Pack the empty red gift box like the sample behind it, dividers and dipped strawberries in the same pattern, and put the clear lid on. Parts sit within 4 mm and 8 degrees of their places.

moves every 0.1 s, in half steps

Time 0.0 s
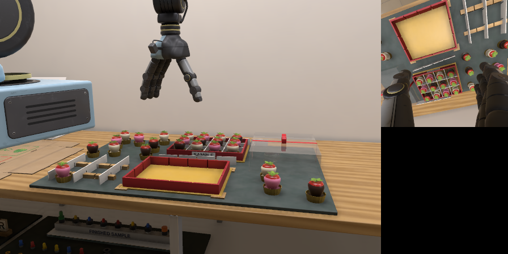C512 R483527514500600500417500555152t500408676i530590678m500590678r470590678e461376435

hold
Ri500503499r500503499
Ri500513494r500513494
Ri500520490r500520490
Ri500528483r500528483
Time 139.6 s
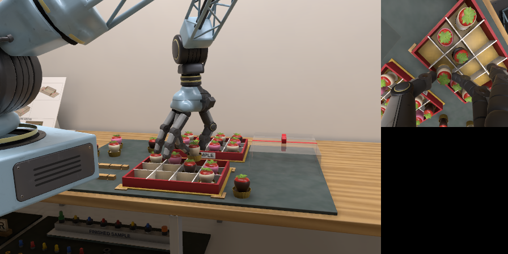C512 R499563493503600501414503449031t500471676i530603672m500525678r470602672e522438394

R500520500
R502540498
R502542500
R500528498
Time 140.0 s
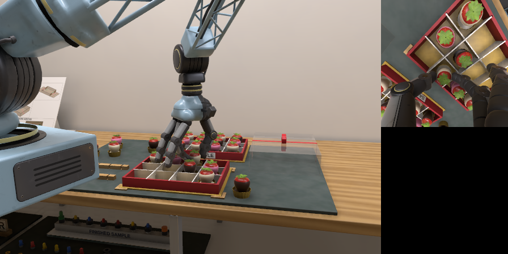C512 R500570493503600501414503449031t500471676i530603672m500525678r470602672e523441396

R498512500
hold
R500500500
hold
Rt500503500m500495499
R500500500t500501500m500498500
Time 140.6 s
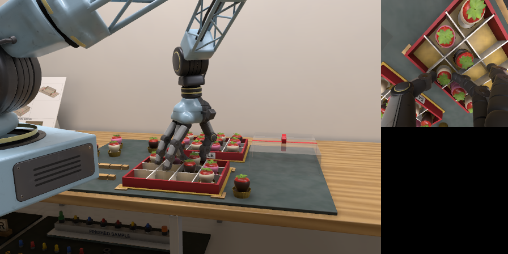C512 R500571493503600501414503449032t500471676i530603672m500525678r470602672e523441397

R500502500t500499500m500501500
hold
Rt500499500m500501500
Rt500499500m500501500
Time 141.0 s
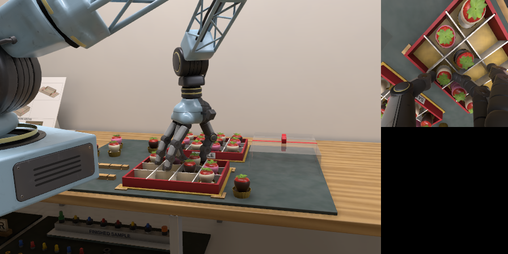C512 R500572493503600501414503449035t500469676i530603672m500527678r470602672e524441397

Rt500497500m500503500
R500496500t500492500i500507496m500508500r500507496
R500488500t500490500i500513492m500510500r500513492
R500472500t500489500i500514491m500508500r500517489e495490489
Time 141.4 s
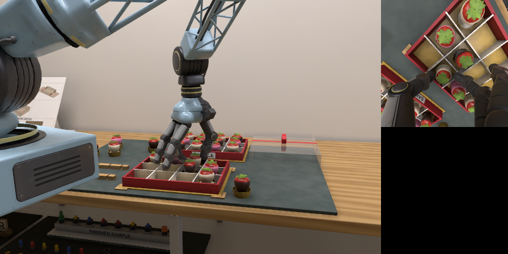C512 R500570493503600501414503449047t500463676i530609668m500533678r470608669e523441397

R498460504500502500500t500495500i500512491r500514490e491484489
R485454524500504500500t500499500i500509493r500509493e487482510
R468456548498508502500i500507495r500505496e485486539
R453468571498510502500t500501500r500503497e486494567
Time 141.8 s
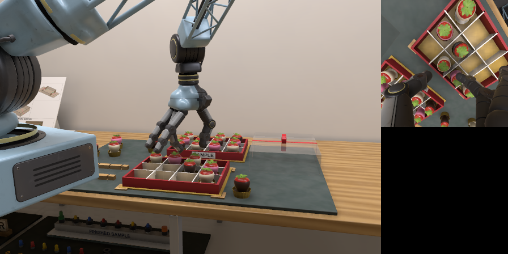C512 R496561498502600501412502452056t500459676i530623658m500538678r470623658e521437399

R446482582498510502500t500501500i500501499e486504585
R443494590500510502500e485512593
R441500590500512502500i500502498r500503497e483518593
R441504590500512502500r500503497e481520592
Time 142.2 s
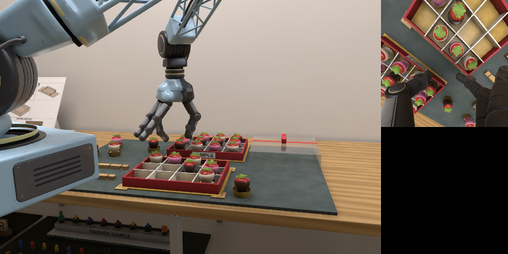C512 R485559516501600499409500459055t500459676i530622660m500538678r470620661e518440418

R441506590500512502500i500504496r500503497e479522592
R441508590500512502500e475524590
R443510588502510502500r500503497e471526587
R443514586502510502500i500504496r500503497e470530583
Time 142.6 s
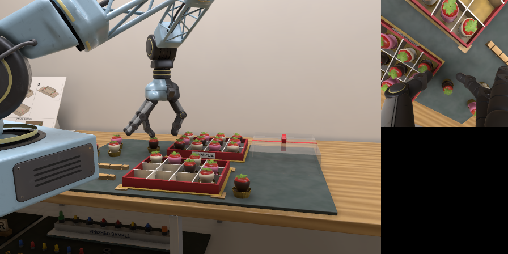C512 R472561536499600499406498467055t500459676i530622660m500538678r470618663e512445438

R448516578502510502500i500503497r500503497e471530575
R461520560502508502500e477526558
R475518537502506500500r500505496e485520539
R488512517r500506495
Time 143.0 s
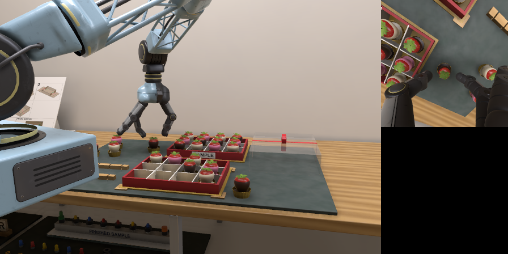C512 R464565549497600499404497473055t500459676i530621660m500538678r470616664e507451451

Rr500505496
Ri500503497r500505496
R502498498r500505496
Rr500505496
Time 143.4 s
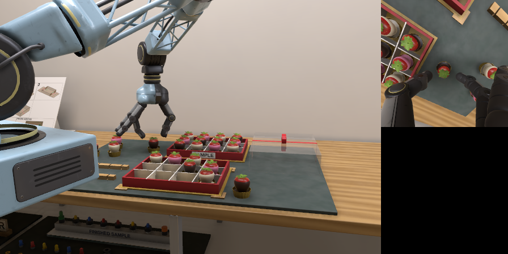C512 R463565550498600499404498474055t500459676i530620661m500538678r470621660e507451452

Ri500503497
hold
Rr500502498
R500502500t500502500i500505495m500498500r500502498
R500516500t500505500i500506495m500494500
R500530500t500505500
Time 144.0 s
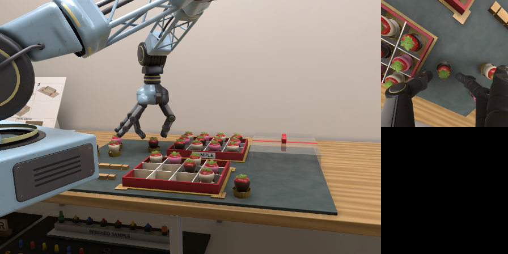C512 R463566550498600499404498474052t500461676i530620661m500536678r470623659e507452452

R500534502t500505500m500494500
R500528500t500505500m500494500
R500516498t500505500m500494500
Rt500505500m500494500
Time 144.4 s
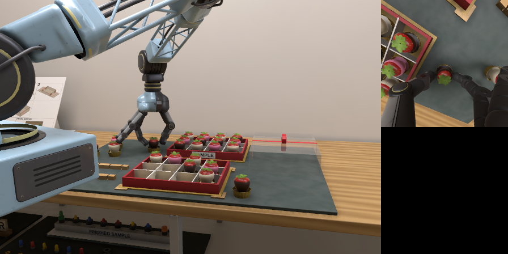C512 R463572550498600499404497474039t500467676i530624658m500528678r470622659e508454454

Rt500505500m500494500
Rt500501500m500498500
Rt500503499i500499501m500494498r500501499
Rt500504498i500495504m500493497r500497503
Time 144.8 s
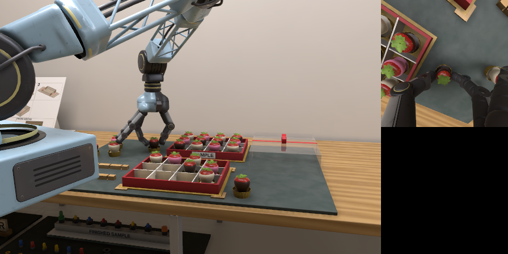C512 R463572550498600499404498474034t500469676i530624658m500525678r470622660e508454454

Rt500506498i500492506m500492497r500494505
Ri500492506m500493498r500494505
R500496500i500492506r500494504
R501476494500498500500t500505499i500492505r500496503
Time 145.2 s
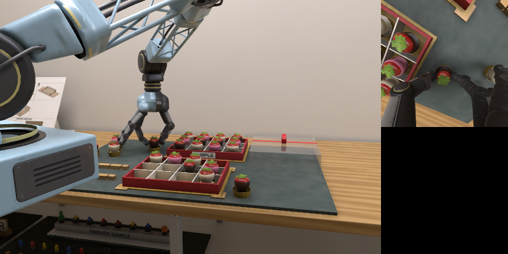C512 R463572550498600499404498473032t500469675i530613666m500525678r470614666e508454454

R504452482500496500500i500492505r500497502e508474471
R513440455500494500500i500493504r500495503
R521442428500492500500i500494504
R525454408500490498500r500495503
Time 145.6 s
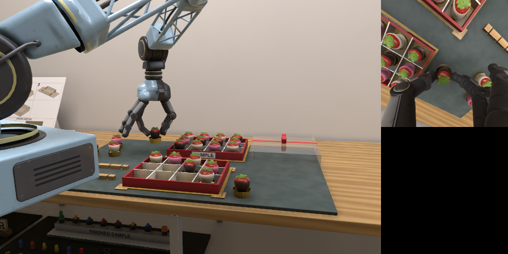C512 R466560538498600500405498468032t500470675i530605671m500525678r470609669e510446444

R526466398500490498500r500495503e521452406
R529478395500490498500e524462404
R529486393500488500500
R529490393498488500500r500497501
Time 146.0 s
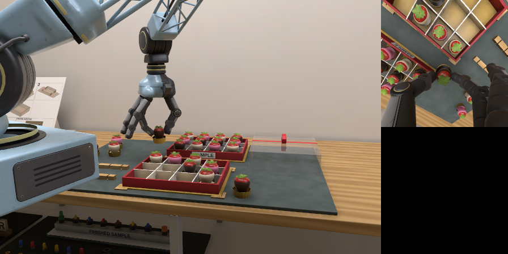C512 R472556516500600501408500460032t500470675i530603672m500525678r470605672e514436423

R529494393498490498500e510470404
R529496395498490498500e508474402
R527502392498488500500e508480402
R526512398500488500500e505486408
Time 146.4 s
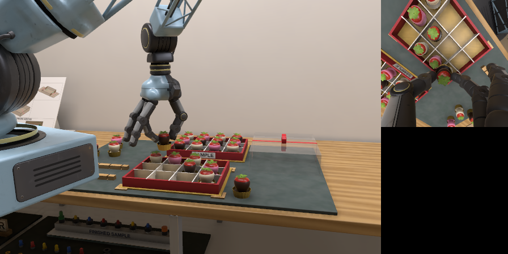C512 R478555493501600501412502453032t500470675i530603672m500525678r470602672e515430402

R523524408500490498500e505494422
R516534437
R508538471498496500500
R503526492
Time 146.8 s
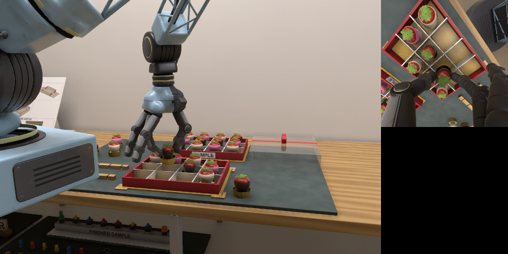C512 R480563482502600501414502449032t500470675i530603672m500525678r470602672e516430391

hold
hold
hold
hold
